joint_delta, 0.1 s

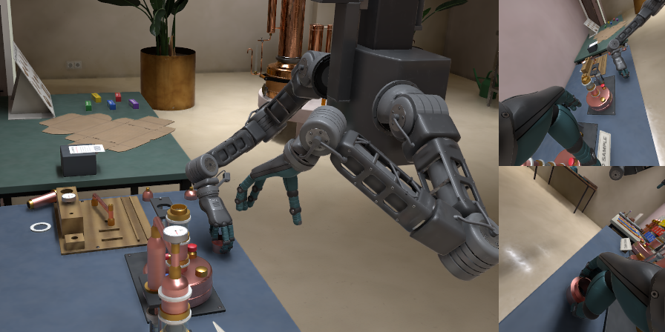R joints 8 49 -39 110 77 -67 -69, 343 -169 15, 0 0 -100, -17 98 0, 40, tips 15 20 124, 24 75 125, 6 74 125, -10 41 58. L joints 4 57 16 131 89 -91 -18, 390 300 332, 0 0 -100, -58 82 0, 96, tips 15 12 123, 21 -106 124, 4 -106 125, -13 -107 122. Torso joints 348. Base. Camera 839 1359 851, -33 -88 -35, -94 33 5

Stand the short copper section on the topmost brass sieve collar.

R504510507521506491516485t501516497i499492498m500492498r500501499
